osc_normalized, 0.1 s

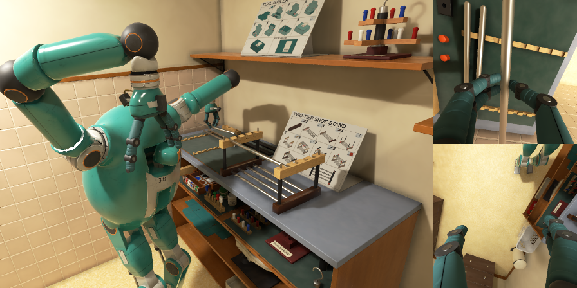R 400 -308 1253, 0 0 -100, -1 100 0, 126, tips 0 -75 146, 12 74 147, -12 74 147. L -57 679 981, 0 0 -100, -34 -94 0, 10, tips 0 14 145, 12 -14 147, -12 -13 147. Base. Camera 817 -726 1485, -48 80 -36, 86 50 -4

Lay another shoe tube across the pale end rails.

[0.000, 0.000, 0.000, 0.000, 0.000, 0.000, -1.00, 0.000, 0.000, 0.000, 0.000, 0.000, 0.000, 0.000, 0.000, 0.000, 0.049, -0.083, 0.097, 0.000, -0.002, 0.048, 1.00, 0.000, 0.000, 0.000, 0.000, 0.000, 0.000, 0.000, 0.000, 0.000, 0.000, 0.000, 0.000]
